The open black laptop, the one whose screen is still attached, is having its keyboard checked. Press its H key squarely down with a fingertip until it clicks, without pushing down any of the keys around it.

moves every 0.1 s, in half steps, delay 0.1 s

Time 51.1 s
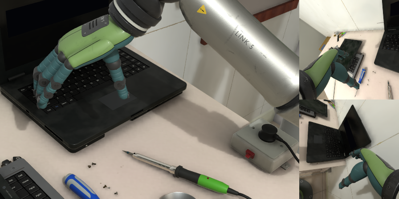C536 R530596501501600500401501486096t515488623i521606624m504606625r487607622l472604602e584599565 L489600387500600500599500514096t515512623i521394624m504394625r487393622l472396602e585594371

hold
Lt507496501i500497499m500499500
Lt537474501i501491496m500491499r500496499
Lt558443487i503475486m500478495r499487495l497496497
Lt550418467i505470479m500461483r497472485l494491493
Lt509413453i505473478m500465479r496470480l490484486
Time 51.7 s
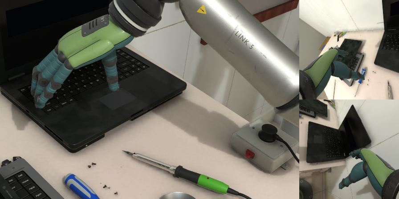C536 R530596501501600500401501486096t515488623i521606624m504606625r487607622l472604602e584599565 L489600387500600500599500514082t565474619i523378617m504377623r487384618l471394602e585594371

Lt485439464i503484485r496479484l491484485
Lt480469481i501495494m501491491l494492492
Li499500500m500499499r499498498
Lt495506506i493526520m500521515r500511509l499501501
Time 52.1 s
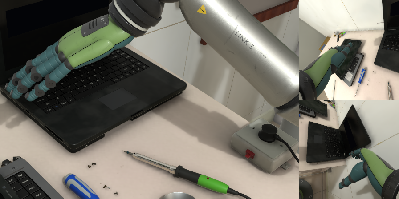C536 R530596501501600500401501486096t515488623i521606624m504606625r487607622l472604602e584599565 L489600387500600500599500514032t563401577i527359600m504348603r483358600l462381590e585594371

Lt493521512i490559528m499575519r502550521l502524513
Lt483535511i493580520m501601484r506590499l511563506
Lt471543500i497561506m503579455r507585459l515575477
Lt473536494m502533455r505548450l511550456
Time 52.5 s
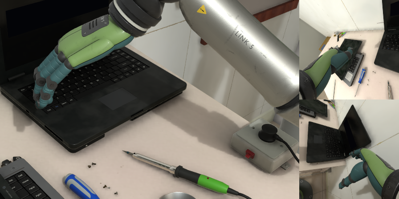C536 R530596501501600500401501486096t515488623i521606624m504606625r487607622l472604602e584599565 L489600387500600500599500514000t550418588i517415629m504423620r485412620l466411605e585594371

Lt482522494i500510498m501506479r502512468l507516464
Lm500501494l503501485
Lt497503499i500503499r500500495l501500496
L498502509500502500500t498502499i500503499
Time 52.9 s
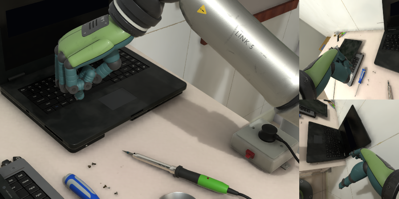C536 R530596501501600500401501486096t515488623i521606624m504606625r487607622l472604602e584599565 L489600387500600500599500514000t524453582i516446626m506456575r490460570l477461561e585594371

L498504523501508502500t498502498i501505499
L495504545503514503500r500500499
L493506562503518505500t499501499
L490510579503522505500
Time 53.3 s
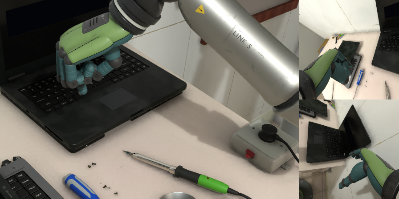C536 R530596501501600500401501486096t515488623i521606624m504606625r487607622l472604602e584599565 L489601392498600501600501509000t521455580i517452625m506457575r490460567l478461560e585595372

L489514592503524505500
L489516600503526505500
L489518600503526505500
L488520596503524505500
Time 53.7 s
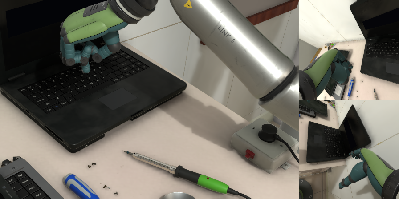C536 R530596501501600500401501486096t515488623i521606624m504606625r487607622l472604602e584599565 L486604414495600504599506489000t521456580i518453624m506457575r490460566l478461560e580598378

L489524598504524507500
L488530596504524507500
L489536592503524505500
L490544587505524505500
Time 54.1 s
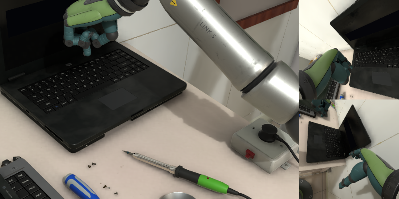C536 R530596501501600500401501486096t515488623i521606624m504606625r487607622l472604602e584599565 L483609433491599507596510473000t521456580i518453624m506457575r490460566l478461560e577601384

L490554581505524505500
L491562569504524507500
L494570555504524507500
L498568533503520505500
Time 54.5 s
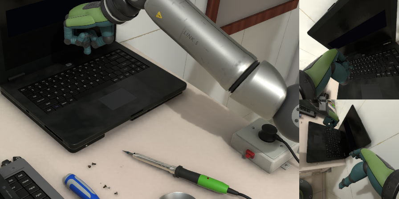C536 R530596501501600500401501486096t515488623i521606624m504606625r487607622l472604602e584599565 L481620451489599511589515456000t521456580i518453624m506457575r490460566l478461560e575604391

L499560519503516503500
L500544508503512503500
L501532504
L500520500501502502500
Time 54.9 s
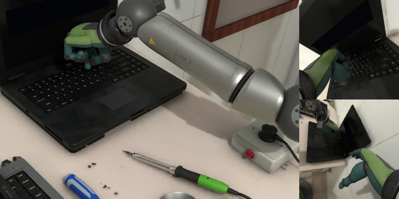C536 R530596501501600500401501486096t515488623i521606624m504606625r487607622l472604602e584599565 L481633457488598514582518445000t521456580i518453624m506457575r490460566l478461560e577605392

L500512500500502500500
hold
hold
hold
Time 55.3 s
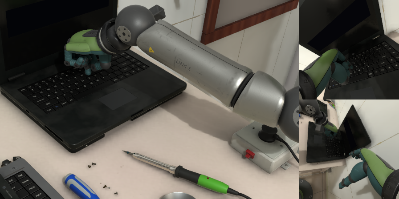C536 R530596501501600500401501486096t515488623i521606624m504606625r487607622l472604602e584599565 L481636457488598515581518444000t521456580i518453624m506457575r490460566l478461560e577605392

L496508499
L493516498
L496518499
L498516501
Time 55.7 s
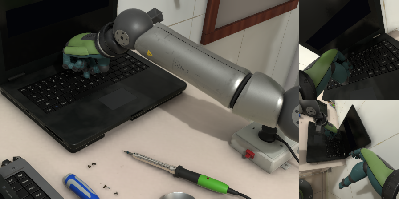C536 R530596501501600500401501486096t515488623i521606624m504606625r487607622l472604602e584599565 L480638457488598515581518444000t521456580i518453624m506457575r490460566l478461560e577605392

L498516501e504506509
L500512500
L500508500
L499506498
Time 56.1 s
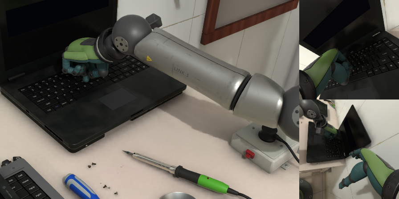C536 R530596501501600500401501486096t515488623i521606624m504606625r487607622l472604602e584599565 L479641457488598515581519444000t521456580i518454624m506457575r490460566l478461560e577606393

L499508498i499498501
hold
L501502498i499497501
L501490498i499497501
L501472498
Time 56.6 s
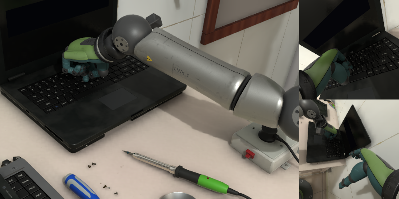C536 R530596501501600500401501486096t515488623i521606624m504606625r487607622l472604602e584599565 L480641457488598515581518444000t521456580i517452624m506457575r490460566l478461560e577606393

L503452497
L510438491i500501500
L519432485
L530436480
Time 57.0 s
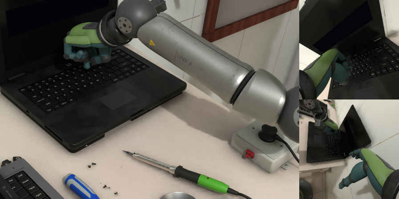C536 R530596501501600500401501486096t515488623i521606624m504606625r487607622l472604602e584599565 L481630455488598515581519444000t521456580i517452625m506457575r490460566l478461560e577604391

L533444477
L532460479
L525474483
L514488492
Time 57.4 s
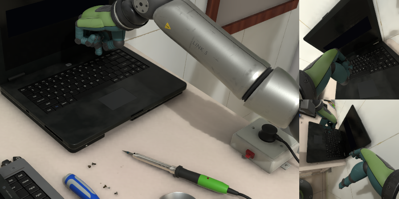C536 R530596501501600500401501486096t515488623i521606624m504606625r487607622l472604602e584599565 L488619451488598515581519444000t521456580i517452625m506457575r490460566l478461560e579602384

hold
hold
hold
hold
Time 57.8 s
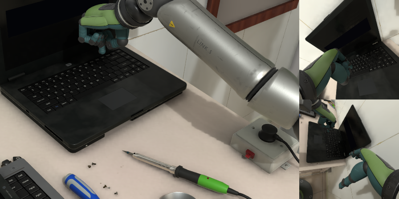C536 R530596501501600500401501486096t515488623i521606624m504606625r487607622l472604602e584599565 L489618450488598515581518444000t521456580i517452625m506457575r490460566l478461560e580601383

hold
hold
hold
hold
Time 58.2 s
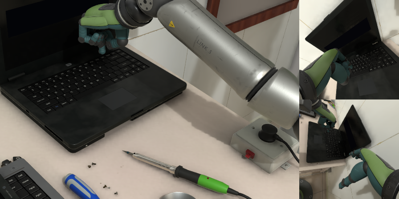C536 R530596501501600500401501486096t515488623i521606624m504606625r487607622l472604602e584599565 L489618450488598515581518444000t521456580i517452625m506457575r490460566l478461560e580601383

done
